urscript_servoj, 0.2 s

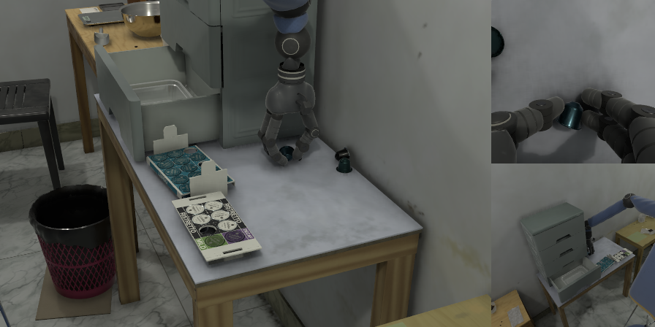R joints 87 20 -121 73 -58 6 -30, 878 -146 11, 0 1 -100, -100 9 0, 20, tips 0 -22 177, 15 20 178, -15 21 178. Torso joints 788. Base. Camera 224 -1342 695, 37 81 -46, 91 -42 0
servoj([1.5142, 0.3564, -2.1054, 1.2666, -1.0196, 0.1059, -0.5270])
rq_move(221)
set_thumb([0.000, -0.022, 0.177])
set_index([0.015, 0.020, 0.178])
set_middle([-0.015, 0.021, 0.178])
set_torso([0.788])
set_base([0.000, 0.000, 0.0000])

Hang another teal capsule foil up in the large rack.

servoj([1.5228, 0.3603, -2.1018, 1.2767, -1.0269, 0.1062, -0.5240])
rq_move(247)
set_thumb([0.000, -0.019, 0.176])
set_index([0.015, 0.019, 0.177])
set_middle([-0.015, 0.018, 0.177])
set_base([0.000, 0.000, -0.0002])
